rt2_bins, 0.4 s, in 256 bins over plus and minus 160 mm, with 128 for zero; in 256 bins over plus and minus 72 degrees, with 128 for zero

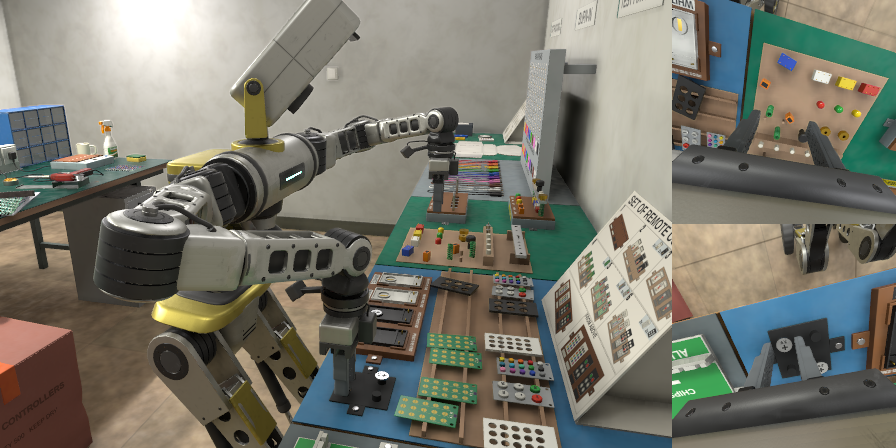R 301 -255 830, 0 0 -100, -7 100 0, 30. L 341 385 944, 0 0 -100, -8 100 0, 63. Base. Camera 518 -908 1300, -32 90 -30, 94 33 -1

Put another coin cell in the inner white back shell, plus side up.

0 128 128 126 128 128 128 186 128 128 128 128 128 128 108 128 128 128
